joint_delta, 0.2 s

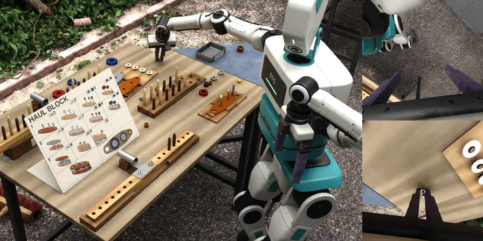R joints 73 69 -103 34 -91 56 -118, 379 -822 19, 0 -41 -91, 100 -1 0, 14. L joints 30 110 13 139 -44 102 -129, 204 312 322, 0 0 -100, 0 100 0, 128. Torso joints 372. Base. Camera 783 1318 1319, -19 -77 -61, -98 21 5

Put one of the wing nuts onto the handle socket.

R581560492631422557560486 L502499499500500501500500 B500500500
